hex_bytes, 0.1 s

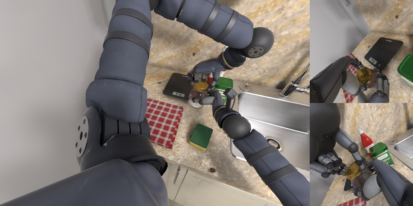R 177 392 446, -68 34 65, 69 1 72, 55, tips 17 13 124, 21 83 125, 4 84 125, -13 86 121, -27 83 109. L 187 335 438, 0 100 0, 77 0 -64, 50, tips 14 -19 124, 23 -85 126, 6 -83 125, -10 -42 56, -22 -42 51. Camera 491, 0 70 71, 100 0 0

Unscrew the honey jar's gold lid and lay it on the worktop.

8008008008008008009548008008008008008008008008008008008008008008008017FA7C9800800800A30800800800800800800800800800800800800800800800
